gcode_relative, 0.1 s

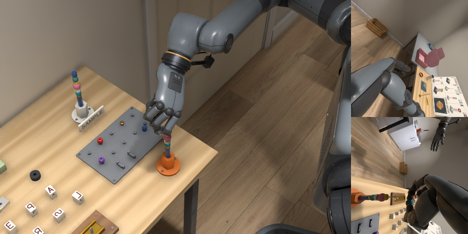R 495 45 179, 50 36 -79, -45 89 12, 2, tips 17 32 107, 25 56 109, 6 45 64, -14 42 57. L 246 505 343, 95 -18 -26, -7 -92 39, 96, tips 17 13 122, 29 -106 123, 6 -107 125, -18 -107 121. Base. Camera 227 724 1099, 19 -60 -77, -95 -30 0

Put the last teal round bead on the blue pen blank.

T1 G91 G1 X-6.3 Y-4.6 Z0.8 A0.0 B0.0 C0.0 S0.3
